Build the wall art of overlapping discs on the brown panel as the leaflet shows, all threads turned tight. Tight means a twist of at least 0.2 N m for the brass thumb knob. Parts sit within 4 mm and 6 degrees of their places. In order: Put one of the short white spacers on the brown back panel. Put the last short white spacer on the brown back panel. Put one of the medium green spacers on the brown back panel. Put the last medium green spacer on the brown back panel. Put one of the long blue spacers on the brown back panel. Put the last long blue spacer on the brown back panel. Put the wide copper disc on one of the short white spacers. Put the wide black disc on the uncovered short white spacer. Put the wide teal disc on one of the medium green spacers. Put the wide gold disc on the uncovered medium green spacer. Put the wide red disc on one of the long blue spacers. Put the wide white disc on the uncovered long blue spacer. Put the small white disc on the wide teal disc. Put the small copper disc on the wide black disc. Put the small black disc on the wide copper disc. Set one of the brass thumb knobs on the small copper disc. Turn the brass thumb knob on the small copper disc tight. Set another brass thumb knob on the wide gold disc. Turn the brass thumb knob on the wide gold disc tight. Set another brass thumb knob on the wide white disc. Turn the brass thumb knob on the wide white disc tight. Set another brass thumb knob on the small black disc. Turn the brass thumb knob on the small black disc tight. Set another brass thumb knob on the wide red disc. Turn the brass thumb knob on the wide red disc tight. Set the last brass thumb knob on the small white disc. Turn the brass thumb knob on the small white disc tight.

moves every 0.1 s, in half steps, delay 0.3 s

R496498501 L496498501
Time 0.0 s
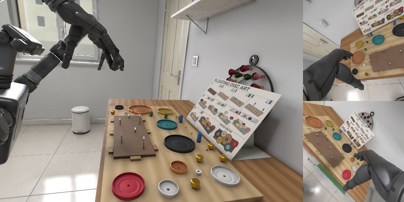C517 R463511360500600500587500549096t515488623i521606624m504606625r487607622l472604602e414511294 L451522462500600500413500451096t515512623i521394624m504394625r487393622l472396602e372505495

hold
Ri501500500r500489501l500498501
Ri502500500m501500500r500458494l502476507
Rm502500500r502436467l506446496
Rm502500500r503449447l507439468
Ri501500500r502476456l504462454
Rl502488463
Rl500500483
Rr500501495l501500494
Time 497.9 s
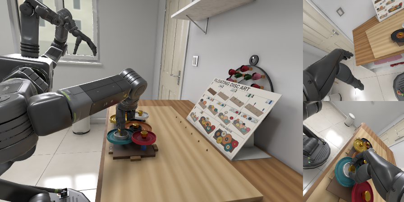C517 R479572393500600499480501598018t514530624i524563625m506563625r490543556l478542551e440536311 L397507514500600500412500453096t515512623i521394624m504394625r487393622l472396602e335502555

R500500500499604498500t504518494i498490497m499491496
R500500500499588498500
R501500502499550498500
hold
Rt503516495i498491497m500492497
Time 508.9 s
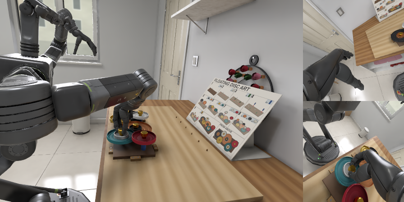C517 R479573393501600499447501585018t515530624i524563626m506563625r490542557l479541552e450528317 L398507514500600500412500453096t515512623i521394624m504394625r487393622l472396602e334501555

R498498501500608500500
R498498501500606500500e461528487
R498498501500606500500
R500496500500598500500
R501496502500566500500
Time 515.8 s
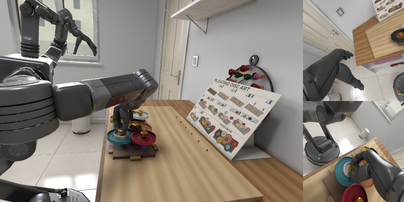C517 R479573393500600500439500580019t515531624i524564625m507564625r490541557l479540552e449528317 L398507514500600500412500453096t515512623i521394624m504394625r487393622l472396602e335501555

R500498500500606500500e436558472
R500498500500606500500
R499498503500606500500
R499498503500606500500
R501498502500600500500
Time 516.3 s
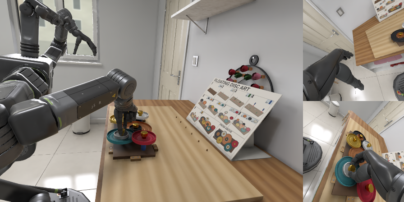C517 R479573393500600499510501599018t515531624i524564625m507564625r490543556l478542551e435540308 L397507514500600500412500453096t515512623i521394624m504394625r487393622l472396602e334501555

R501496502502566499500e513494506
R501496502500528500500
hold
hold
R503498501500500500500
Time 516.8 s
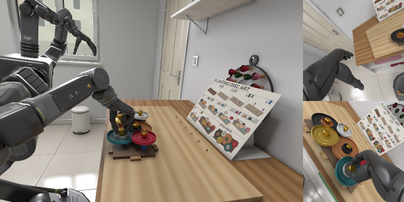C517 R478573393500600500580500560018t515531624i524564625m507564625r490543556l478542551e431543307 L397507514500600500412500453096t515512623i521394624m504394625r487393622l472396602e334501555

hold
hold
R501496502500494500500t501510497i499495498m500495498
R501496502500484500500t500501500i500499500m500499500
R501496502500464500500t500499500i500501500m500501500
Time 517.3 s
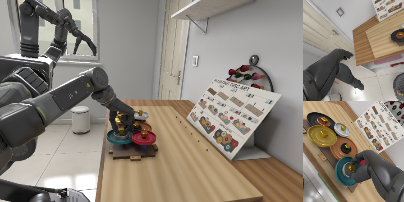C517 R478573393500600500582500557018t515531624i524564625m507564625r490543556l478542551e432543307 L397507514501600500412500453096t515512623i521394624m504394625r487393622l472396602e335501555

R501494502498442501500t500499500i500502500m500502500
R500494500498420501500t500499500i500502500m500503500
R500496500500406500500t500498500i500503500m500503500e515494505
R503498501500396500500t500497500
R503500501500392500500i500501500
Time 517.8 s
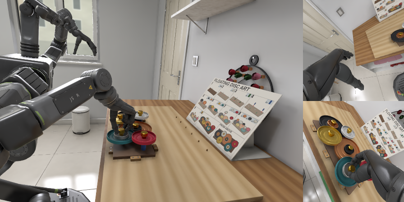C517 R478572393500600499566501575022t515528624i524566625m507565625r490543556l478542551e430543307 L398507514500600500412500453096t515512623i521394624m504394625r487393622l472396602e335501555

R501500502500390500500m500501500r500499502l500499501
R501500502501390502500t500499500i499500500r500498506l501498505
R501498502500390500500i499501500r500499504l500498504e576436551
R501498502500390500500r500499503l501498506 Le504500500
R501498502500390500500r500498504e571438565
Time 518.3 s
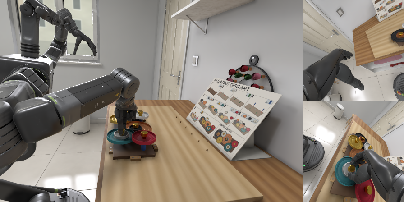C517 R479572393500600499483501598028t515525624i524568625m507569625r490543556l478542551e440536310 L398507514500600500412500453096t515512623i521394624m504394625r487393622l472396602e335502555

R501500502500392500500l501500504
R501496502500392500500l500500502
R499500503500392500500r500500502e554466572
R499498503500390500500
R498498501500390500500r500501501e535470560
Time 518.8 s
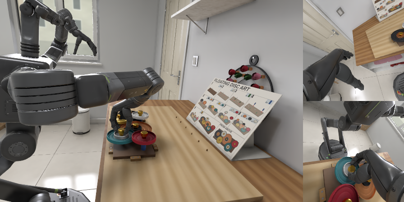C517 R479571393501600500409501541029t515525624i523569625m507569625r490539564l479539558e458521325 L398507514500600500412500453096t515512623i521394624m504394625r487393622l472396602e335502555

R498500501500392500500r500501501
R498502501499392498500
R498502501499392498500e514484531
R498500501500396500500e505472526
R500498500498430501500
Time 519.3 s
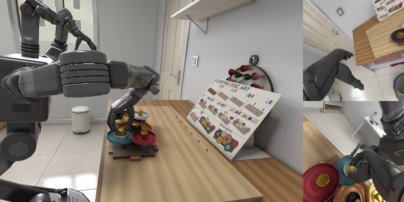C517 R479572393500600501414500448029t515525624i523569625m507569625r490540566l478539559e469514340 L398507515500600500412500453096t515512623i521394624m504394625r487393622l472396602e335502555

hold
R500498500500494500500
hold
hold
R500500500500502500500t500505500i500496500m500495500
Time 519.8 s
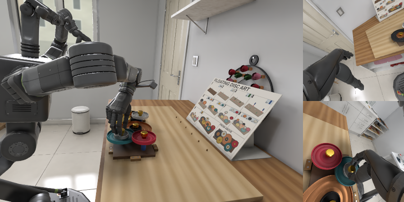C517 R479572393500600500467500405029t515525624i523569625m507569625r490540566l478539559e470511346 L398507515500600500412500453096t515512623i521394624m504394625r487393622l472396602e335502555

R500500500500504500500
R500500500500512500500i500496500m500494500
R499500498500524500500i500495500m500499500
R499500498500544500500t500499500e498502494
R500500500500564500500t501504499i500499500m499496499
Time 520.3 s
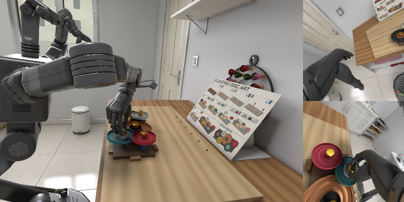C517 R479572393500600500466500406022t515528624i523566625m507566626r490540566l478539559e471511346 L398507515500600500412500453096t515512623i521394624m504394625r487393622l472396602e335502555

R500498500500584500500t502513496i499497498m499493497r500500498l500501498e491504482
R500500500502598499500t502516496i499495498m499492497r500500497l501500497
R499498498500606500500t502514496l501501497
R499498498500606500500t501513496i499494498m500492497r500500497l501501498e472520448
R497498499500606500500t501514496i499493498m500491497r500500497l501501498
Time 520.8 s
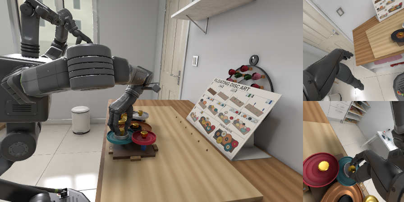C517 R479572393500600500423500436020t515530624i524564625m506564625r490540565l478539558e470512344 L398507515500600500412500453096t515512623i521394624m504394625r487393622l472396602e335502555

R497498499500606500500t501516495i499492498m500490496l500500498
R500498500500606500500t501518495r500500497l500500498
R500498500499606498500t502519494i499492498m500490496l500500498
R497498499501608497500r500501497l500501498
R497498499502606499500l500501498
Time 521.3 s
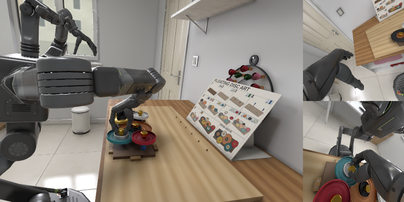C517 R479573393500600500403500525018t515530624i524563625m506564625r490540561l479540555e462518330 L398507514500600500412500453096t515512623i521394624m504394625r487393622l472396602e335502555

R500498500500606500500r500501498
R500498500500606500500
R498498501500608500500
R498498501500608500500i498491497r499501499l500501499e433556469
R500498500500606500500
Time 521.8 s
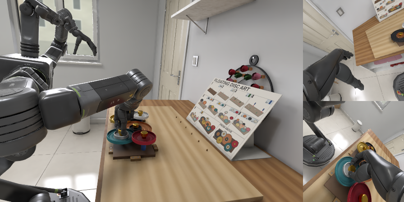C517 R479573393500600499463501593018t515531624i524564625m506564625r490541557l478541552e446531314 L398507514500600500412500453096t515512623i521394624m504394625r487393622l472396602e335502555

R500498500500606500500e464534490
R500498500500606500500
R501498502500600500500
R501498502500568500500
hold
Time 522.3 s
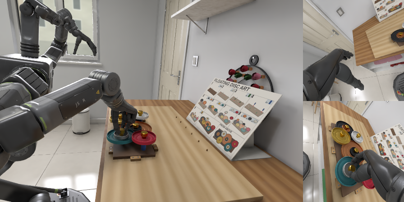C517 R478573393500600499554501584018t515531624i524564625m506564626r490542556l478542551e431544307 L397507514500600500412500453096t515512623i521394624m504394625r487393622l472396602e335502555

R502496499500506500500
hold
hold
R500498500500494500500t501510497i499495499m500494498r500501500
R500496500500484500500t500501500i500499500m500499500r500500499
